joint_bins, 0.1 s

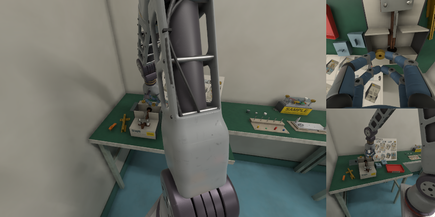R joints 34 21 116 -17 29 -47, 711 -327 973, 13 -25 -96, 89 46 0, 18, tips 19 -18 146, 18 16 146, -18 7 143, -18 -6 143. Torso joints 403. Base. Head -50 37. Camera 270 123 1388, 51 -62 -60, -77 -64 0

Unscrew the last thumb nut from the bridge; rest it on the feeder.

128 136 115 124 142 166 6 128 128 128 128 129 128 128 128 128 128 128 128 128 128 128 128 128 128
